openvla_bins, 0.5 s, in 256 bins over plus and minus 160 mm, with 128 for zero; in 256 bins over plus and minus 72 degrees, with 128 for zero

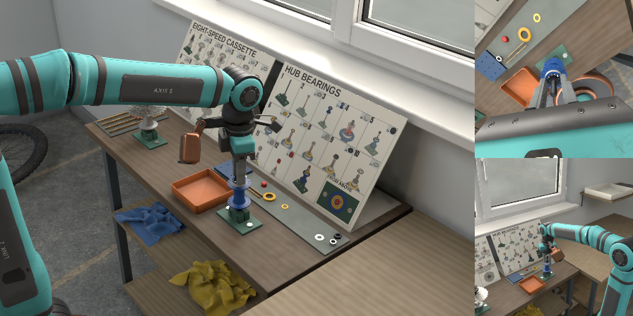R 4 40 1302, 0 84 54, 24 52 -82, 26. Camera 873, 0 -84 -54

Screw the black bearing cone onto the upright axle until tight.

128 128 128 128 127 128 61
